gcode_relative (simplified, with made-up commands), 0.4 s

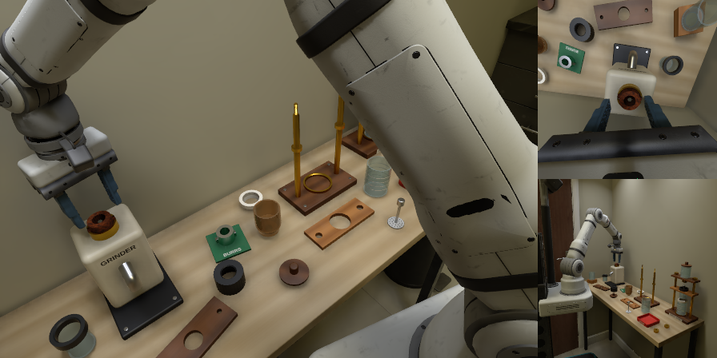R 471 410 223, 0 1 -100, -47 88 0, 54. Camera -11 274 608, 72 -24 -65, -37 -92 -7

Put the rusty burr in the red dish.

G91 G1 X2.1 Y4.5 Z-19.8 A-0.5 B0.2 C-11.9 S54.3
